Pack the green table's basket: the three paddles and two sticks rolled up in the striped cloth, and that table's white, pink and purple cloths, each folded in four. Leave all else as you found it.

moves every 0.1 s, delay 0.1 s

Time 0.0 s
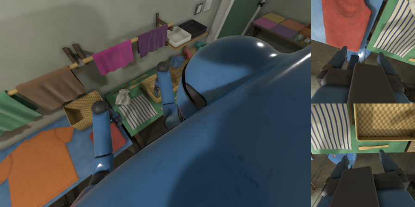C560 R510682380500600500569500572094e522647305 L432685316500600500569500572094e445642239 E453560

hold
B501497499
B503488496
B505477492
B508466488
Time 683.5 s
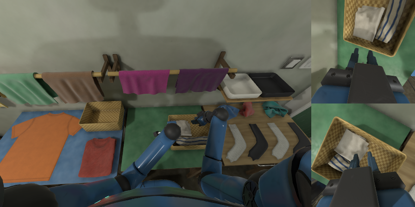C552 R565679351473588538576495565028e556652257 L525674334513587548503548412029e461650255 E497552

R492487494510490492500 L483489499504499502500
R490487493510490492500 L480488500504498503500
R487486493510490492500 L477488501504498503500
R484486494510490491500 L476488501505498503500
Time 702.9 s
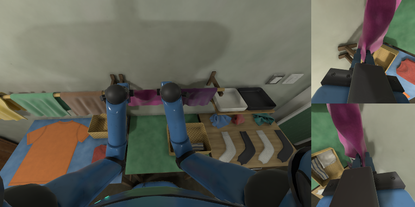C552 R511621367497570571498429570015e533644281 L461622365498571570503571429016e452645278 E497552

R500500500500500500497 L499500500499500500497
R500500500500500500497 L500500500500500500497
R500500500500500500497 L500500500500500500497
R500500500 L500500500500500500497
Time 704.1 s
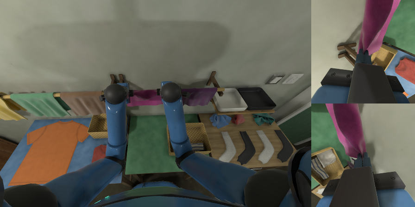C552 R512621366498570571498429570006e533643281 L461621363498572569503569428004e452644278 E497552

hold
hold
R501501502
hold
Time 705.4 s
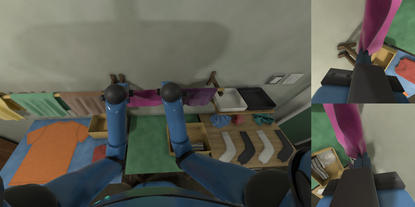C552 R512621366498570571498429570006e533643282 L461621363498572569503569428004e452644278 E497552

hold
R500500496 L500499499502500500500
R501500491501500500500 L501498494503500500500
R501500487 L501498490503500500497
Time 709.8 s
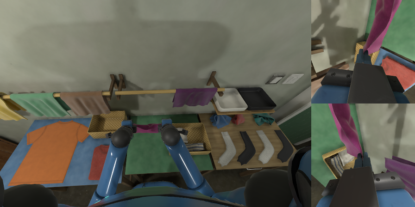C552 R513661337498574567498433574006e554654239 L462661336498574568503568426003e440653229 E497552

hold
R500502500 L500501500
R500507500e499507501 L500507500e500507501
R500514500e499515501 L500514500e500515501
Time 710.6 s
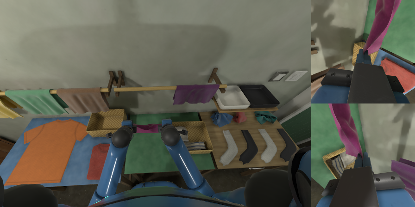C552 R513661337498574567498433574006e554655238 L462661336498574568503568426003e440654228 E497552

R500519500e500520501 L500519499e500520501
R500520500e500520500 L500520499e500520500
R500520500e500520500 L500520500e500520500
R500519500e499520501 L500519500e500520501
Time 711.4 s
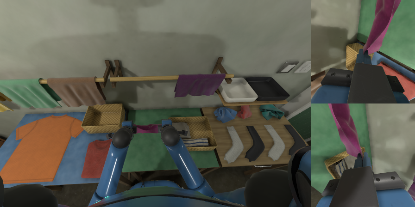C552 R513663337498574567498433574006e554654238 L462662336498574568503568426003e439653228 E497552

R500512499e498519503 L500512500e501519504
R500505500 L500505500
R500501500
hold
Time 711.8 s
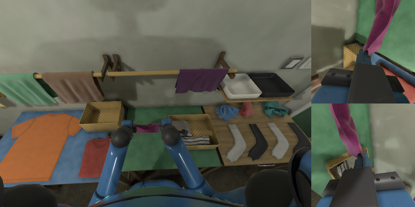C552 R513660337497574567498433574006e554654239 L462660336498574568503568426003e440653229 E497552

hold
hold
hold
hold
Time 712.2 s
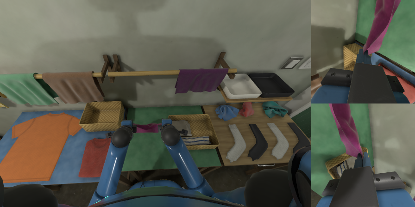C552 R513661337497574567498433574006e554654239 L462661336498574568503568426003e440653229 E497552

hold
hold
hold
hold
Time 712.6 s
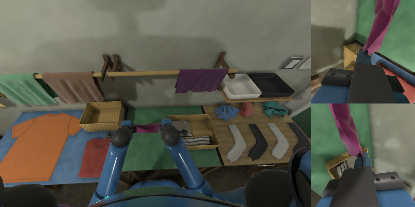C552 R513661337497574567498433574006e554654239 L462661336498574568503568426003e440653229 E497552

hold
hold
hold
hold
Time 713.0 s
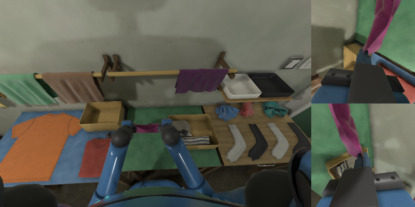C552 R513661337498574567498433574006e554654239 L462661336498574568503568426003e440653229 E497552

hold
hold
hold
hold
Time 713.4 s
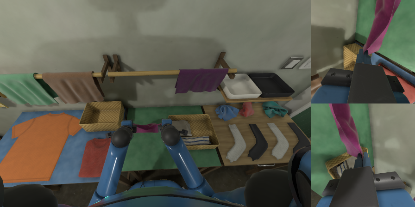C552 R513661337497574567498433574006e554654239 L462661336498574568503568426003e440653229 E497552

hold
hold
hold
hold
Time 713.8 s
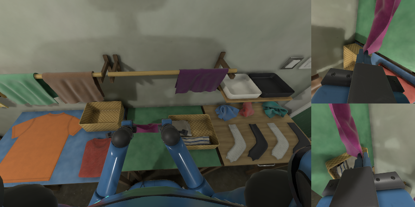C552 R513661337497574567498433574006e554654239 L462661336498574568503568426003e440653229 E497552

hold
hold
hold
hold
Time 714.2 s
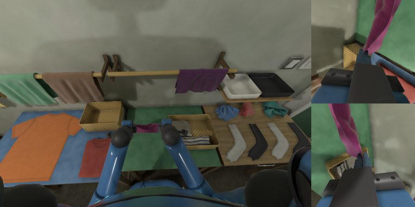C552 R513661337497574567498433574006e554654239 L462661336498574568503568426003e440653229 E497552

hold
hold
hold
hold
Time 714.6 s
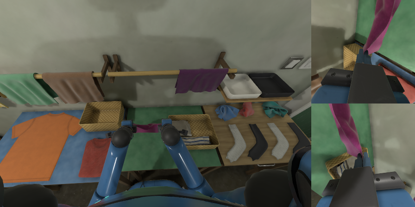C552 R513661337497574567498433574006e554654239 L462661336498574568503568426003e440653229 E497552

hold
hold
hold
hold
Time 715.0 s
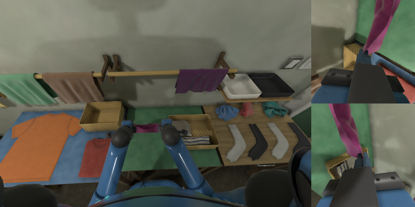C552 R513661337497574567498433574006e554654239 L462661336498574568503568426003e440653229 E497552

hold
hold
hold
hold
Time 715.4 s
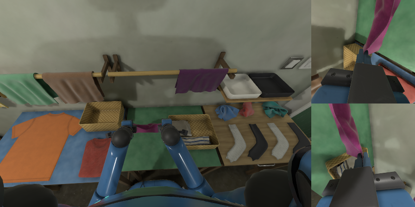C552 R513661337497574567498433574006e554654239 L462661336498574568503568426003e440653229 E497552

hold
hold
hold
hold
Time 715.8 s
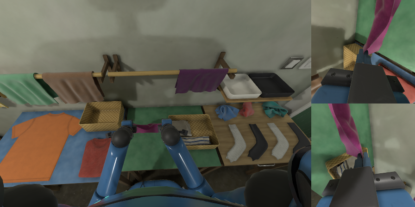C552 R513661337498574567498433574006e554654239 L462661336498574568503568426003e440653229 E497552

hold
hold
hold
hold
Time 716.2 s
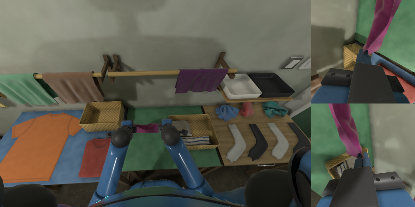C552 R513661337497574567498433574006e554654239 L462661336498574568503568426003e440653229 E497552

hold
hold
hold
hold
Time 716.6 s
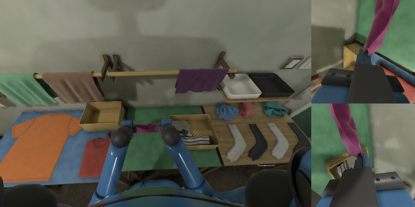C552 R513661337497574567498433574006e554654239 L462661336498574568503568426003e440653229 E497552

hold
hold
hold
hold
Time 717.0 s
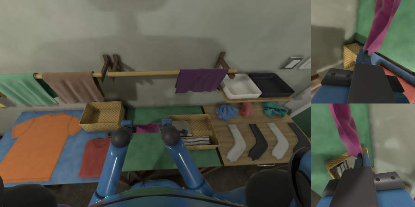C552 R513661337497574567498433574006e554654239 L462661336498574568503568426003e440653229 E497552

hold
hold
hold
hold
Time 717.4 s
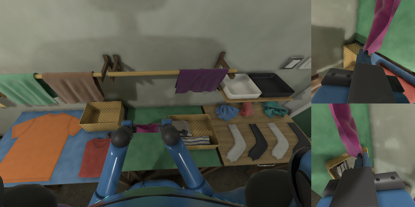C552 R513661337497574567498433574006e554654239 L462661336498574568503568426003e440653229 E497552

hold
hold
hold
hold
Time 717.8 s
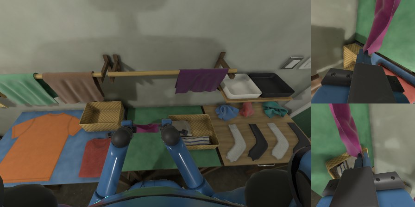C552 R513661337497574567498433574006e554654239 L462661336498574568503568426003e440653229 E497552

hold
hold
hold
hold
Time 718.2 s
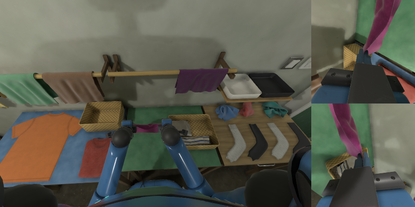C552 R513661337497574567498433574006e554654239 L462661336498574568503568426003e440653229 E497552

hold
hold
hold
hold
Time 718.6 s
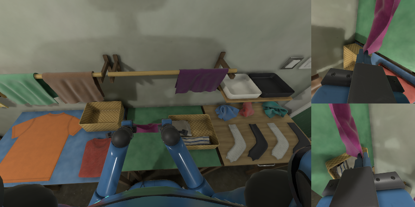C552 R513661337498574567497433574006e554654239 L462661336498574568503568426003e440653229 E497552

hold
hold
hold
hold
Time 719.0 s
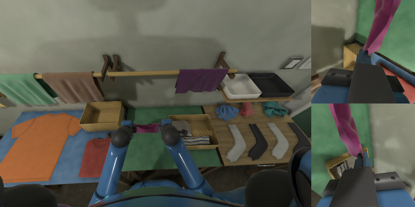C552 R513661337498574567498433574006e554654239 L462661336498574568503568426003e440653229 E497552

hold
hold
hold
hold
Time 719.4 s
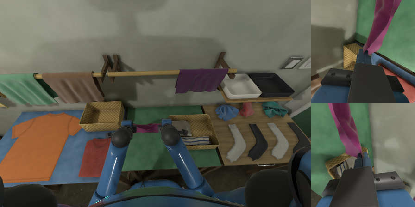C552 R513661337498574567497433574006e554654238 L462661336498574568503568426003e440653229 E497552

hold
hold
hold
hold
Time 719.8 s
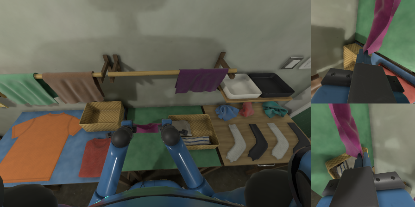C552 R513661337498574567498433574006e554654239 L462661336498574568503568426003e440653229 E497552

hold
hold
hold
hold
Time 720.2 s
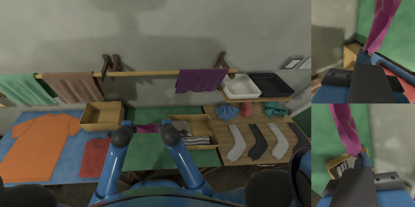C552 R513661337497574567498433574006e554654239 L462661336498574568503568426003e440653229 E497552

hold
hold
hold
hold
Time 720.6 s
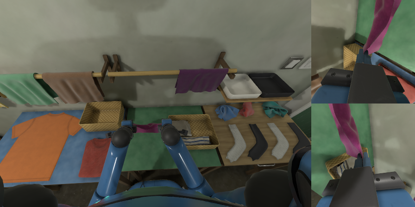C552 R513661337497574567498433574006e554654239 L462661336498574568503568426003e440653229 E497552

hold
hold
hold
hold
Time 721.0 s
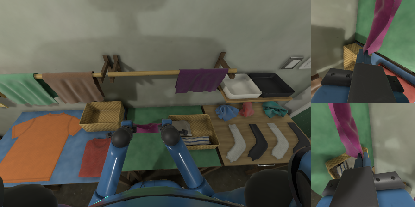C552 R513661337498574567498433574006e554654239 L462661336498574568503568426003e440653229 E497552

hold
hold
hold
hold
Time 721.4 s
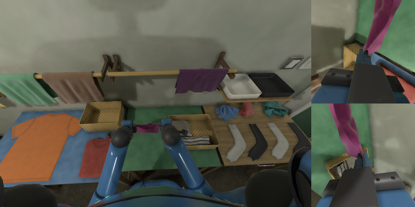C552 R513661337497574567498433574006e554654239 L462661336498574568503568426003e440653229 E497552

hold
hold
hold
hold
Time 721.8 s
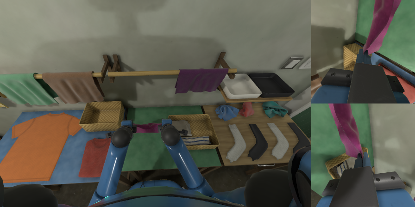C552 R513661337498574567498433574006e554654239 L462661336498574568503568426003e440653229 E497552

hold
R500500500500500500506
hold
hold
